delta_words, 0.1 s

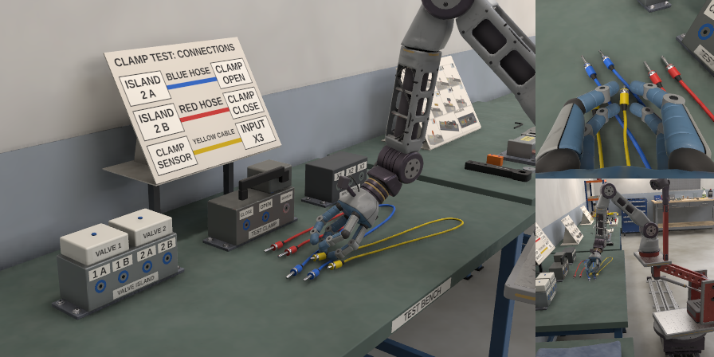R 126 591 1366, -67 64 -37, -48 0 88, 14, tips 18 -15 146, 18 15 146, -18 15 146, -18 -15 146. Base. Camera 620, 0 31 95, 100 -1 0

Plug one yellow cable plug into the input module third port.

R down 4 tipaway 0 open 1t500500500i500500500m500500500r500500500 B500500500
